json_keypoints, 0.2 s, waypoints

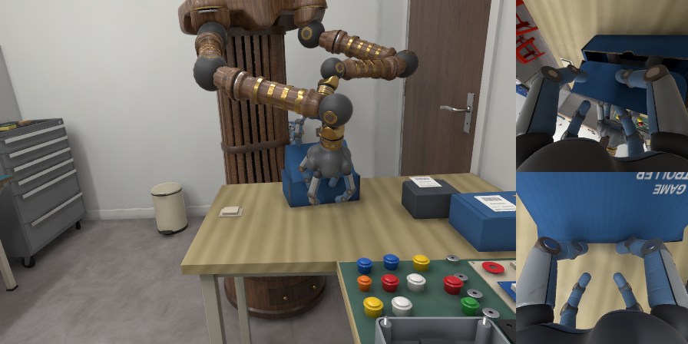R 727 -139 65, -39 13 -91, 84 46 -29, 76, tips 0 -48 179, 47 0 179, 0 48 179, -48 0 179. L 574 -100 171, 19 -51 -84, -30 78 -54, 76, tips 0 47 179, 47 0 179, 0 -48 179, -48 0 179. Base. Camera 1510 -674 440, -88 36 -31, 40 91 -8
{"right": {"points": [773.1, -154.6, 174.0, 686.5, -160.7, 78.3, 767.0, -116.5, 50.7], "thumb": [0.0, -47.6, 178.8], "index": [47.3, 0.2, 179.0], "middle": [0.1, 47.9, 178.7], "ring": [-47.7, 0.4, 178.6]}, "left": {"points": [551.3, -38.9, 271.6, 559.6, -62.7, 145.0, 588.7, -137.4, 196.9], "thumb": [0.0, 47.4, 178.6], "index": [47.4, -0.3, 178.5], "middle": [0.2, -47.7, 179.1], "ring": [-48.0, -0.3, 178.9]}, "base": [0.0, 0.0, 0.000]}

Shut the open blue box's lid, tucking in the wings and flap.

{"right": {"points": [773.2, -154.9, 173.9, 686.3, -161.2, 78.3, 767.3, -116.7, 50.5], "index": [47.6, -0.1, 178.7], "middle": [0.1, 48.3, 179.6], "ring": [-47.6, 0.4, 178.6]}, "left": {"points": [541.6, -35.2, 257.0, 558.8, -62.1, 131.9, 584.0, -135.4, 187.5], "thumb": [0.0, 47.7, 178.5], "index": [47.6, -0.4, 178.5], "middle": [0.3, -47.6, 179.2], "ring": [-47.9, 0.0, 179.0]}, "base": [0.2, 0.0, 0.000]}
